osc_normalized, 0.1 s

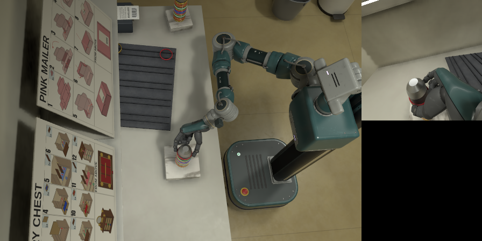R 526 60 155, 27 71 -65, 94 -35 0, 36, tips 15 12 125, 15 82 126, 6 44 67, -10 42 60, -21 40 54. Base. Camera 687 458 1514, -11 -36 -93, -99 10 8

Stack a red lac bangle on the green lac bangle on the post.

[0.001, 0.000, -0.011, 0.000, 0.000, 0.000, 0.56, 0.000, 0.000, 0.000, 0.000, 0.000, 0.000, 0.000, 0.000, 0.000, 0.000, 0.000, 0.000, 0.000, 0.000, 0.000, 0.000, 0.000, 0.000]
